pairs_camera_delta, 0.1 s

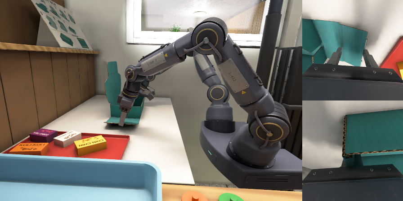R -139 16 1127, -57 79 23, -4 25 -97, 9. L -127 85 785, -29 88 39, -9 38 -92, 61. Base. Camera 323, 3 -97 -25

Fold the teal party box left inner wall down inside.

R: position x=+0 y=+6 z=+1 rotation rx=+0.0 ry=-0.1 rz=+1.6 grip=-5 | L: position x=+2 y=-20 z=+2 rotation rx=+7.4 ry=-1.2 rz=+3.5 grip=-1 | base forward=+0 left=+0 turn_left=+0.0
